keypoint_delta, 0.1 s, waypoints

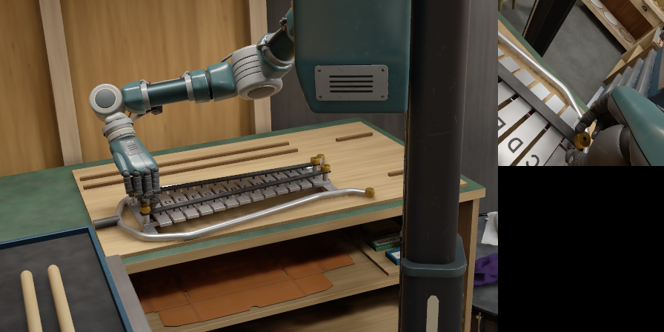R -244 621 1408, 2 100 -2, 57 -2 -82, 12, tips 14 27 125, 16 64 125, 6 43 73, -10 41 66, -22 40 59. Base. Camera 692, -2 37 93, 100 5 0

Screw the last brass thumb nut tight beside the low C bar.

R493500493497500502502499495t500501499i498504501m500500500r500500499l500500500 B500500500
